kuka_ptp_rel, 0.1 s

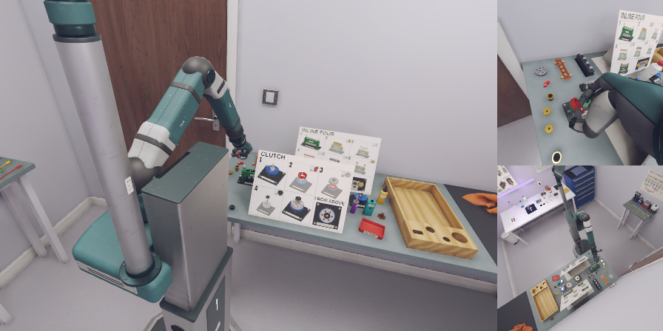R joints 97 44 102 1 45, 26 -603 163, 41 -11 -90, -65 -73 -21, 3, tips 17 31 107, 19 55 109, 6 45 63. Torso joints 766. Base. Camera -390 435 859, 27 -79 -55, -93 -36 6

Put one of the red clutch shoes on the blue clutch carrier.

PTP_REL {A1 -0.15, A2 -0.35, A3 0.60, A4 -2.36, A5 -3.32}
GRIP(0.0)
